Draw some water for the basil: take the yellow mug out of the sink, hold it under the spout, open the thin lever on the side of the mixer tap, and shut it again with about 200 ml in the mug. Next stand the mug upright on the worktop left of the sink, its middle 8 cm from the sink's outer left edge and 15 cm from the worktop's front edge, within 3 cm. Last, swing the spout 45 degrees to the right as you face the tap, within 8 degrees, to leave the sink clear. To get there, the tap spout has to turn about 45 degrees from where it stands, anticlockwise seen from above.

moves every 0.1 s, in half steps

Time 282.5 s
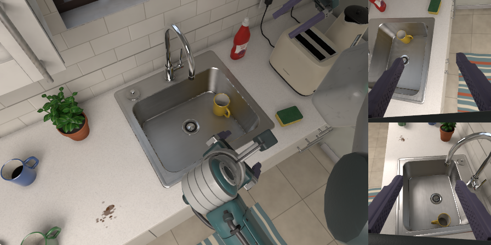C562 R571633402421553469466504594080e641595370 L531629302539576552566517427080e543593229

hold
R496502498500502498500 L499500506500498500500
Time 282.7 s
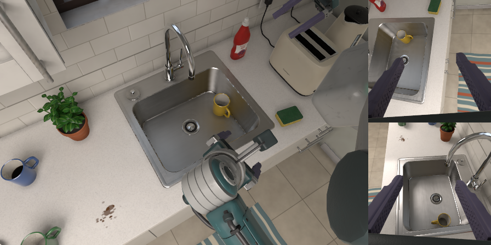C562 R571633402421554469466504594080e641595370 L531629302539576552566516427080e543593229

R492502495500508496493 L498500516502492498492
R485504492499516494500 L499498532504486496500
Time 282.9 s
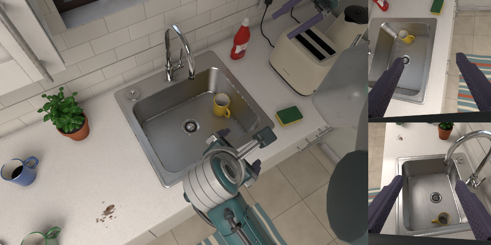C562 R569634401421555472469504595080e641595369 L530629305537575554569517429080e543593230

R477506488499522492487 L499498546507480495486
R472506483499526488500 L498500558507474493500
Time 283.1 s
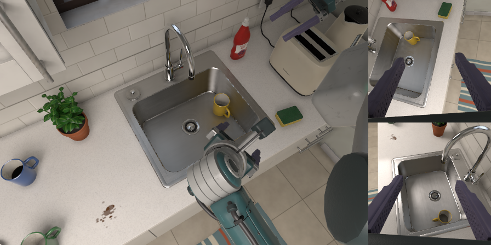C562 R567634400421558479478506597075e642596366 L530629310535573559574517435073e544594232

R470506481499530486482 L498500564507470491482
R468508483499532486500 L497498568509468491500
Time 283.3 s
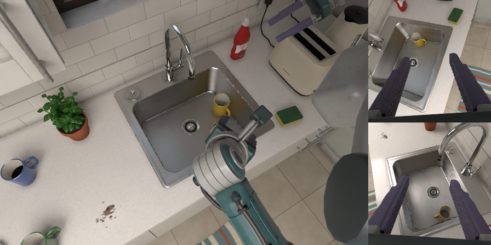C562 R564635398422561485487506599062e643596362 L530629315532571563580515442060e545596235

R467508485499532488494 L497498568509468491493
R467506491499532488500 L495498566509468493500
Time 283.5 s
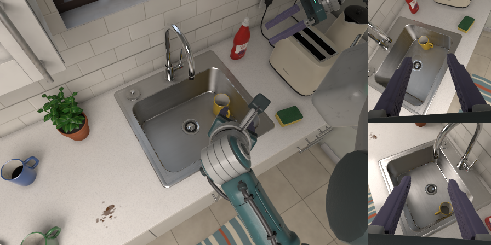C562 R560636396425566497502507600056e643597359 L530628325525567570588514455053e546599238

R466506495499532488494 L495500566509468493494
R464508502497532488500 L495500568509468493500
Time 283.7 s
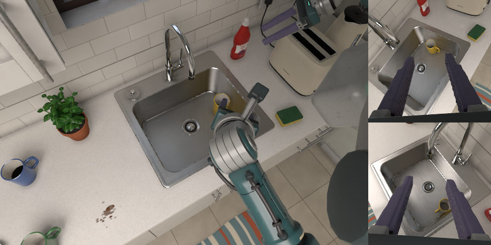C562 R556637396428569505513507599050e641599356 L529628332519565574593512466047e548601241

R463508508497532486495 L495498568509468491493
R462506514499532486500 L495498568509468491500
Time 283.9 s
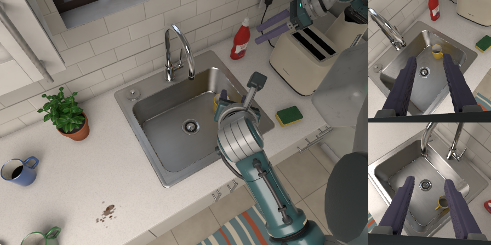C562 R552638397433573512525507597045e637602356 L529628339512562578597510477040e550603245

R464506521499532486495 L496500564509470493494
R461508524499534486500 L495498566509468493500
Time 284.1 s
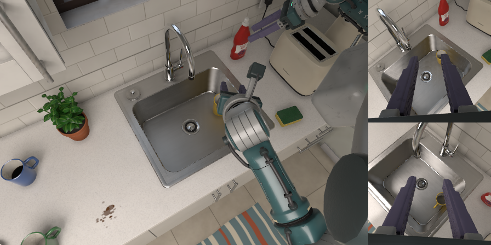C562 R548638400438576520537506593040e630606356 L528628346505559581599508488034e553604250

R461508528499534486495 L493498566509468493495
R463506526499530488500e438514522 L494500558509472493500
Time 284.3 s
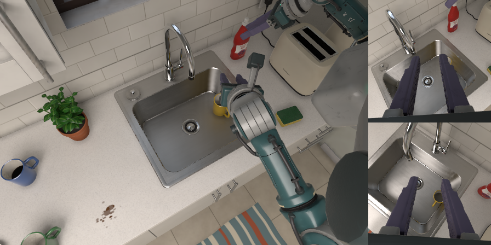C562 R544639402445579527548504588035e622608356 L528628353497556583600505500029e556606255

R466502523499526490500e471492565 L497500550507476493500
R474502520499520490500e499466606 L498500542507478495497
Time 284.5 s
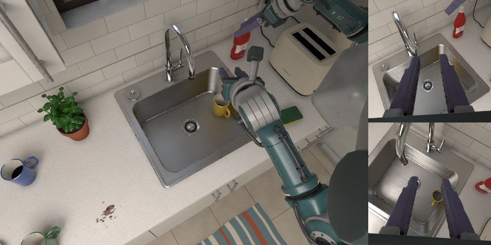C562 R540639405450581531556502583035e619608362 L527628358492555583600502508026e559607260

R482504516499516492500e502458601 L499500534504482496500
R489504511499514494500e495468566 L498500524502488498500
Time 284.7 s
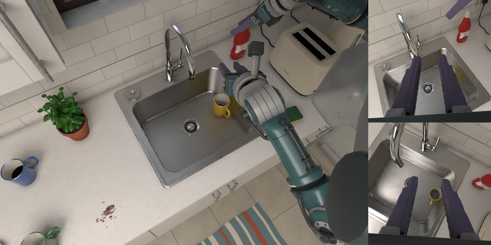C562 R539640406455583534560500580035e619604374 L527628361488553584599501514026e562607263

Re495484532 Le515502516
hold
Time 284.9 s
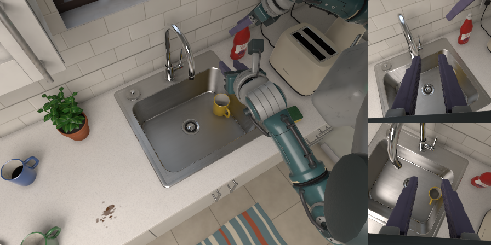C562 R538640407456583535562500578035e618602377 L527628362487553584599500516026e563607265

hold
hold
hold
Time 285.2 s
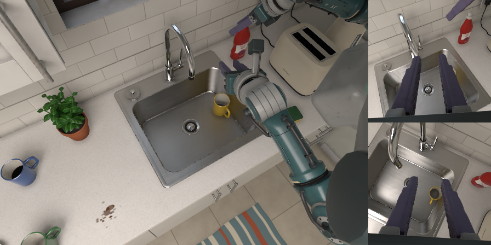C562 R538640407456583535562500578035e618602378 L527628362487553584599500516026e564607265

R500504500 L500502500
R500510500e500510500 L500510500e500510500
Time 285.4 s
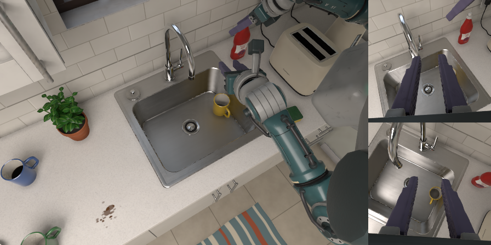C562 R538640407456583534562500578035e618602377 L527628362487553584599500516026e564607265

R500518500e500518500 L500518500e500518500
R500524500e500526500 L500524500e500526500
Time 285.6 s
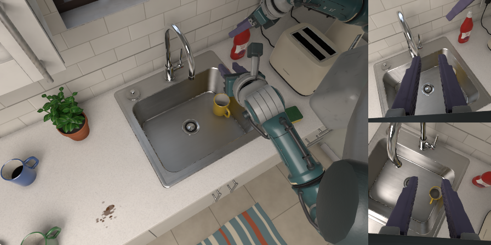C562 R538643407456583534562500579035e618604377 L527631362487553584599500516026e564609265

R498528502e500530500 L500528500e500530500
R500536500e500536500 L500534500e500536500
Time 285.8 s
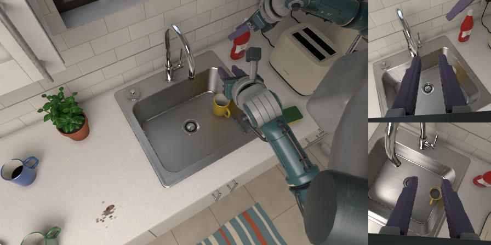C562 R538646407456583534562500579035e618607377 L527634362487553584599500516026e564612265

R500542500e500540500 L500540500e500540500
R500546500e500542498 L500546500e502542500
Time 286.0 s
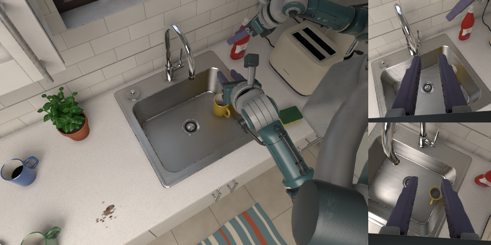C562 R538650407456583534562500579035e618611377 L527638362487553584599500516026e564616265

R500550500e500544496 L500552500e502542498
R500548500e500544498 L500548500e500544498
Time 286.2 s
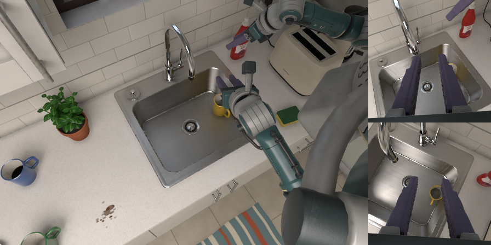C562 R538656407456583534562500579035e618616377 L527644362487553584599500516026e564621265

R500544500e500542500 L500544500e500544500
R500544500e500542500 L500544500e500544500
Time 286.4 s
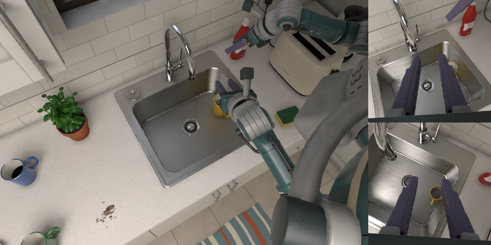C562 R538661407456583534562500579035e618620377 L527649362487553584599500516026e564625265

R500542500e500542500 L500544500e500542500
R500542500e500542500 L500542500e500542500
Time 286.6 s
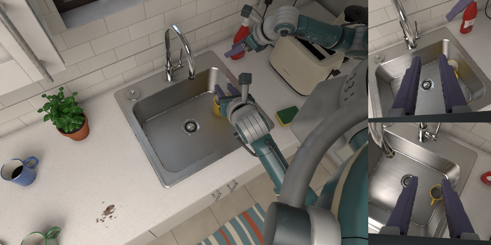C562 R538666407456583534562500579035e618625377 L527654362487553584599500516026e564630265

R500540500e500542500 L500540500e500542500
R500542500e500542500 L500540500e500542500
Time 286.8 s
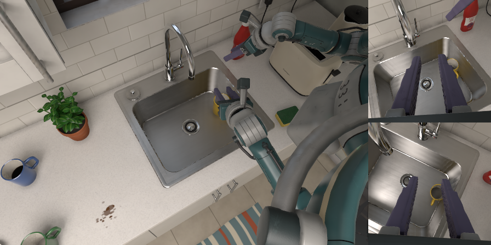C562 R538669407456583534562500579035e618629377 L527657362487553584599500516026e564634265

R500542500e500542500 L500544500e500542500
R500542500e500542500 L500542500e500542500
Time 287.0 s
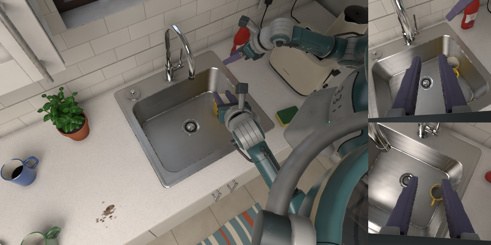C562 R538675407456583534562500579035e618634377 L527663362487553584599500516026e564639265

R500540500e500542500 L500540500e500542500
R500542500e500542500 L500542500e500542500
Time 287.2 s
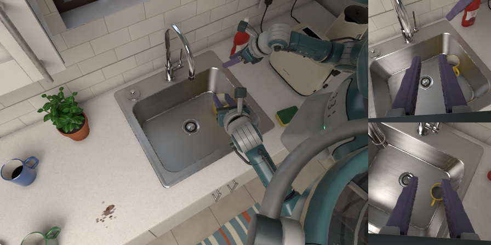C562 R538678407456583534562500579035e618638377 L527666362487553584599500516026e564643265

R500542500e500542500 L500542500e500542500
R500542500e500542500 L500542500e500542500
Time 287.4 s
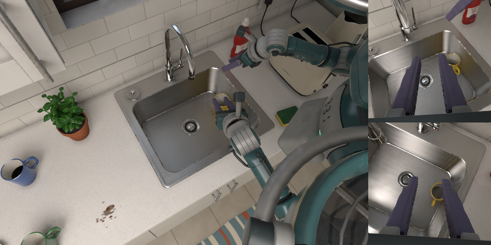C562 R538684407456583534562500579035e618643377 L527672362487553584599500516026e564648265

R500540500e500542500 L500540500e500542500
R500542500e502542500 L500542500e500542500
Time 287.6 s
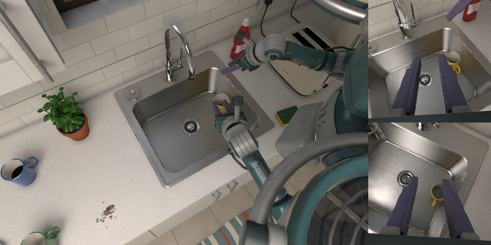C562 R538688407456583534562500579035e618647377 L527676362487553584599500516026e564652265

R500542500e502542500 L500542500e500542500
R500542500e500542500 L500542500e500544500
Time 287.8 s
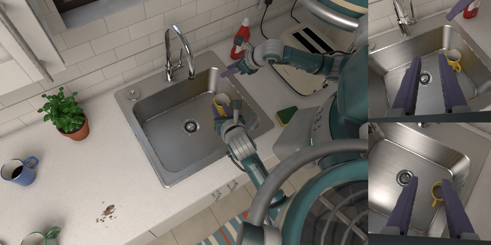C562 R538693407456583534562500579035e618652377 L527681362487553584599500516026e564657265

R500540500e500542500 L500540500e500542500
R500544500e500542500 L500544500e500542500
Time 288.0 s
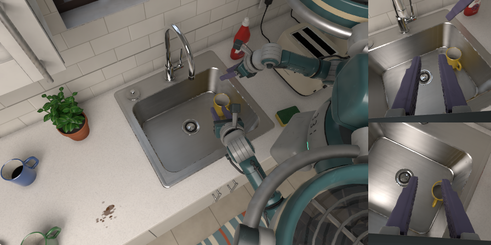C562 R538697407456583534562500579035e618656377 L527685362487553584599500516026e564661265

R500542500e502542500 L500542500e500542500
R500540500e500542500 L500540500e500542500
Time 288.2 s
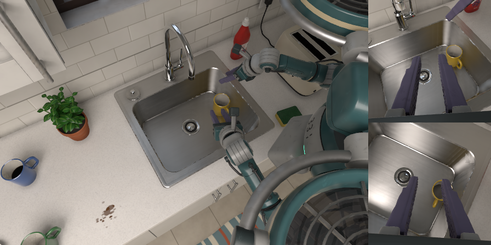C562 R538701407456583534562500579035e618661377 L527690362487553584599500516026e564666265

R500542500e500542500 L500542500e500542500
R500542500e500542500 L500542500e500542500
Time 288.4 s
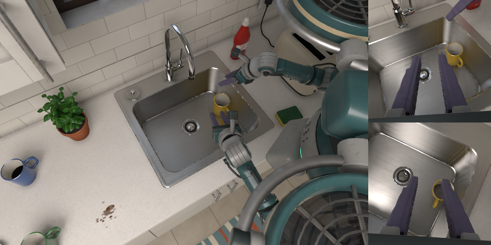C562 R538706407456583534562500579035e618665377 L527694362487553584599500516026e564670265

R500542500e502542500 L500542500e500542500
R500542500e500542500 L500544500e500542500
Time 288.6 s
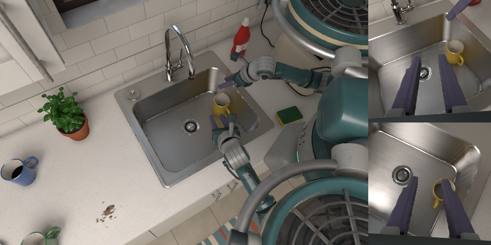C562 R538710407456583534562500579035e618670377 L527699362487553584599500516026e564675265

R500540500e500542500 L500540500e500542500
R500544500e500542500 L500542500e500542500
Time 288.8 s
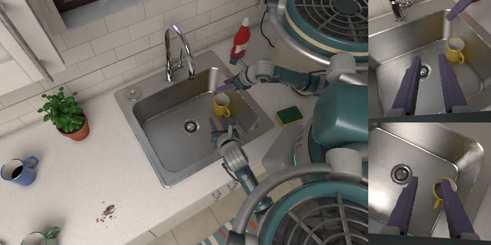C562 R538715407456583534562500579035e618674377 L527703362487553584599500516026e564679265

R500542500e500542500 L500542500e500542500
R500540500e500542500 L500540500e500542500
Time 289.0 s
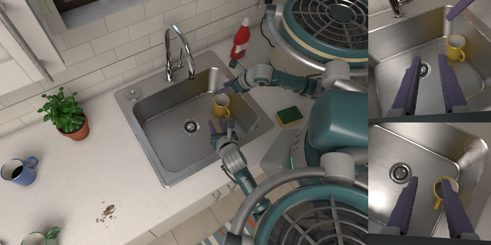C562 R538718407456583534562500579035e618679377 L527706362487553584599500516026e564684265

R500540500e500542500 L500540500e500542500
R500542500e500542500 L500542500e500544500
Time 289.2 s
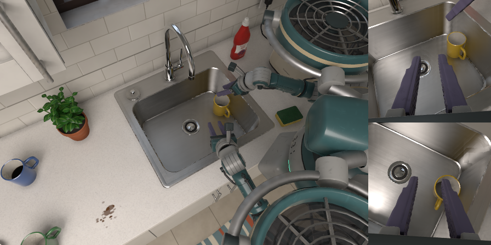C562 R538723407456583534562500579035e618683377 L527711362487553584599500516026e564688265

R500542500e502542500 L500542500e500542500
R500544500e502542500 L500544500e500542500
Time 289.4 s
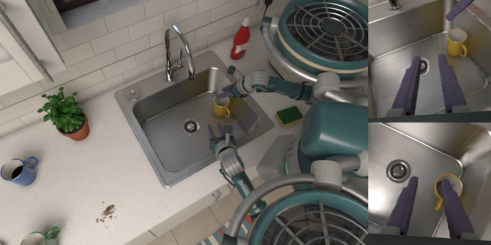C562 R538728407456583534562500579035e618688377 L527716362487553584599500516026e564693265

R500542500e500542500 L500542500e500542500
R500540500e500542500 L500540500e500542500
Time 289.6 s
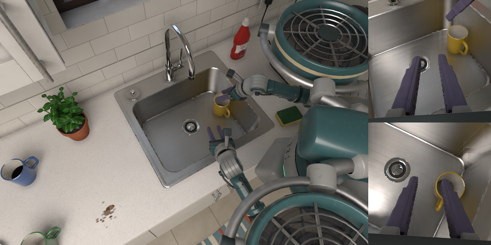C562 R538733407456583534562500579035e618692377 L527721362487553584599500516026e564697265

R500536500e500540502 L500536500e500542500
R500530500e500540504 L500530500e498542500
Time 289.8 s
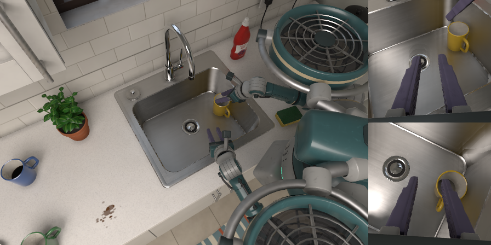C562 R538737407456583534562500579035e618697377 L527725362487553584599500516026e564702265

R500524500e500532502 L500524500e498534500
R500516500e500520500 L500518500e500520500
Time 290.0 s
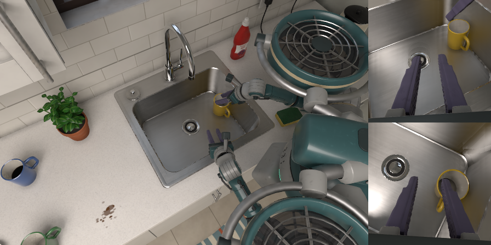C562 R538739407456583534562500579035e618700378 L527727362487553584599501516026e564706265

R500510500e500510500 L500510500e500508500
hold
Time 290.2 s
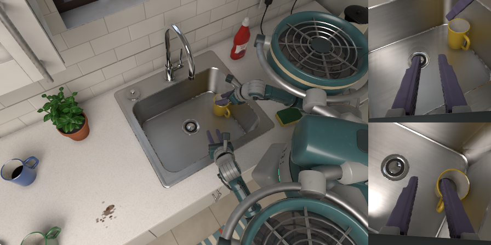C562 R538739407456583534562500579035e618702378 L527728362487553584599500516026e564707265

hold
R498508504500506500500e500488518
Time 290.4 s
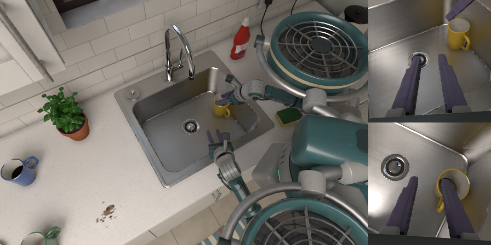C562 R538740407456583535562500578035e618702378 L527728362487553584599500516026e564707265

R497516506500514500500e500472542
R495524510500522500500e489446571
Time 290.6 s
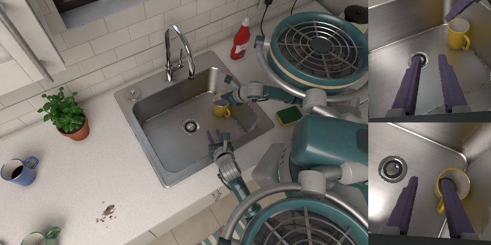C562 R538741407458583537566500575035e618699382 L527728362487553584599500516026e564707265

R497532514500530500500e472432582
R500536520500536500500e455436568
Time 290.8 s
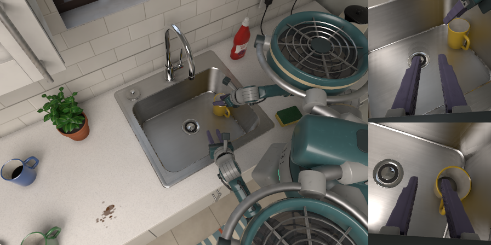C562 R537745409463583543575499566035e615692390 L527728362486553584599501516026e564707265

R502538520498538500500e450458541
R502540520498538500500e448478519
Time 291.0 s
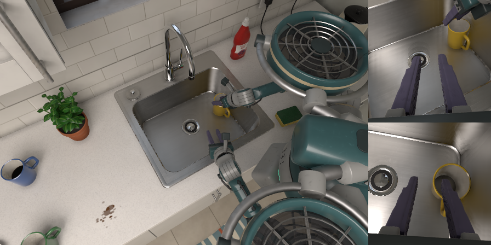C562 R537749412470583547584500554035e609687395 L527728362486553584599501516026e564707265

R502540518500538500500e451496503
R500542516500536500500e453508491
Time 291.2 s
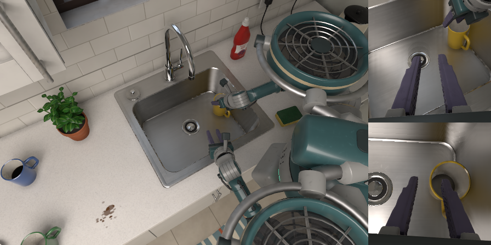C562 R537754414476583551591500542035e604686396 L527728362486553584599501516026e564707265

R496542518500532500500e457514486
R494544521498522500500e465514485
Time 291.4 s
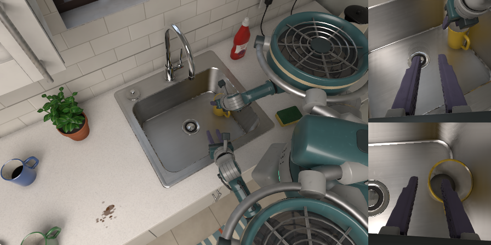C562 R537757415481583553594500534035e599688394 L527728362486553583599501516026e564707265

R494548523498512500500e471512485
R494546521e477508486
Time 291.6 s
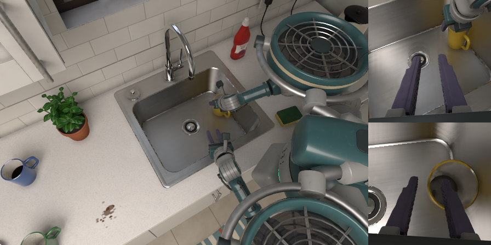C562 R536763419484583554596499529035e596689392 L527728362486553584599501516026e564707265

R494538518500502502500e481508488
R497520512
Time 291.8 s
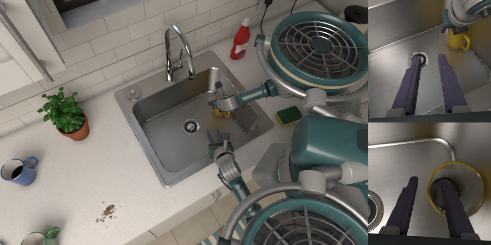C562 R536767421484583554596500528035e594690391 L527728362487553584599500516026e564707265

hold
R500500500
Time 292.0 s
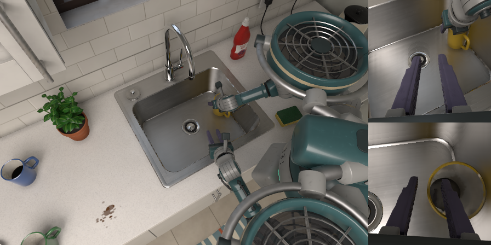C562 R536767421484583554596500528035e594690391 L527728362487553584599500516026e564707265

hold
R500500500500500500465
hold
R500500500
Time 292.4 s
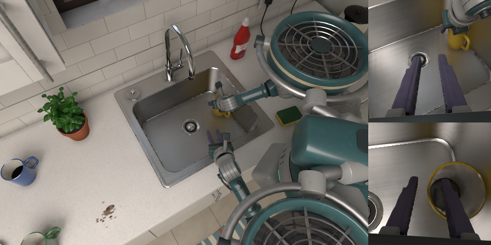C562 R536767421484583554596500528035e594690391 L527728362487553584599500516026e564707265

hold
hold
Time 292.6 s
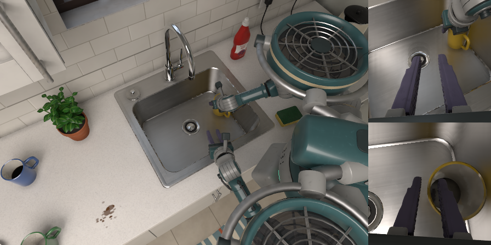C562 R536767421484583554596500528020e594690391 L527728362487553584599500516026e564707265

hold
hold
